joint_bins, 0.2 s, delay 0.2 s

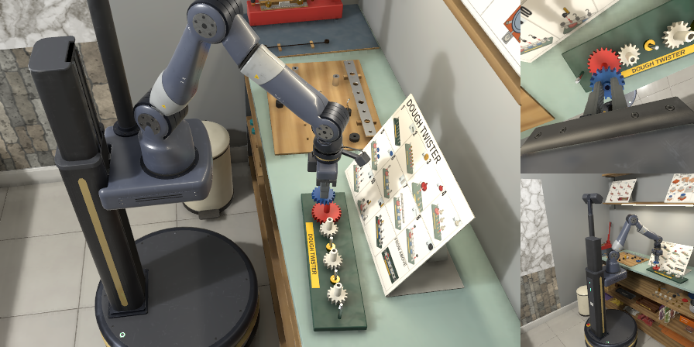R joints 31 35 87 1 58 -20, 449 -234 125, 0 1 -100, -21 -98 -1, 15. Torso joints 503. Base. Camera 192 -1176 1162, 7 70 -71, 99 -12 -2

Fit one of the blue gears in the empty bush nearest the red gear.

141 143 108 129 134 118 23 128 128 128 128
